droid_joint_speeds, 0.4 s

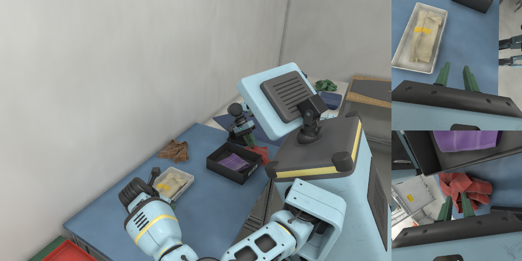R joints 132 52 -108 96 126 -105 -38, 415 -293 62, -61 10 -79, 78 -12 -62, 22. L joints 126 74 -86 97 130 -83 -66, 479 340 140, 0 -64 -76, -100 0 0, 32. Torso joints 363. Base. Camera 37 838 821, 47 -72 -50, -84 -54 -1

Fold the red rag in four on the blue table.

[-0.05, 0.05, -0.01, 0.11, -0.04, 0.08, 0.04, 0.80, 0.00, 0.00, 0.00, 0.00, 0.00, 0.00, 0.00, 0.71, 0.000, 0.000, 0.000, 0.000]
